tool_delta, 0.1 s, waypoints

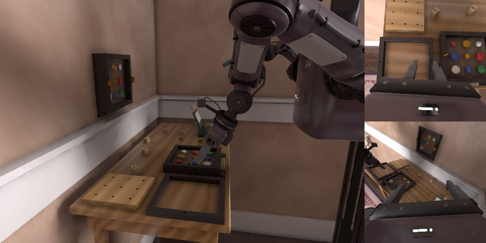R 235 33 1128, -87 36 -34, -45 -31 84, 110. L 54 283 681, -51 85 14, 26 0 96, 39. Base. Camera 383, 0 25 97, 100 0 0

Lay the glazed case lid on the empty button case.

R500500500500500500500 L503424502502498496500 B500500500
